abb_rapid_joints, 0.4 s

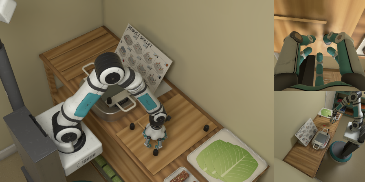R joints 24 27 126 1 28 115, 442 -163 87, 0 1 -100, -76 -65 -1, 42, tips 0 -29 146, 28 -9 147, 17 23 147, -17 24 147, -28 -8 147. Torso joints 774. Base. Camera -269 -794 1556, 44 49 -75, 77 -64 4
MoveAbsJ [23.5,26.6,125.8,1.2,27.7,114.6], vmax, fine, tool0;
g_MoveTo 42.1;
Set_thumb [0.0,-28.8,146.4];
Set_index [27.6,-9.4,146.6];
Set_middle [17.4,23.4,146.6];
Set_ring [-16.6,23.9,146.5];
Set_little [-27.6,-8.5,146.6];
Set_torso [773.9];
Set_base [0.0,0.0,0.0];

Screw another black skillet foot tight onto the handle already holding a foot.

MoveAbsJ [25.5,29.7,123.7,0.2,26.7,114.9], vmax, fine, tool0;
g_MoveTo 42.2;
Set_thumb [0.0,-29.2,145.8];
Set_index [28.0,-9.4,146.3];
Set_middle [17.2,23.1,146.4];
Set_ring [-16.6,23.8,146.5];
Set_little [-27.7,-8.6,146.7];
Set_base [0.0,-0.1,0.0];
